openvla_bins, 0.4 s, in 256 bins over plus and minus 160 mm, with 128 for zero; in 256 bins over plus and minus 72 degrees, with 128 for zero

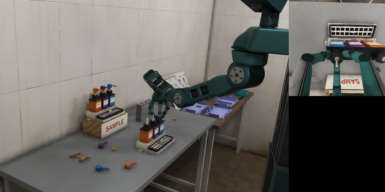R 80 115 1652, -7 96 28, -86 9 -50, 35, tips 0 -27 153, 23 13 152, -22 12 152. Base. Camera 702, 6 -96 -28

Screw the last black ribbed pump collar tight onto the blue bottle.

128 128 128 133 46 104 65 128 129 128 127 127 128 129 128 128 128 128 128
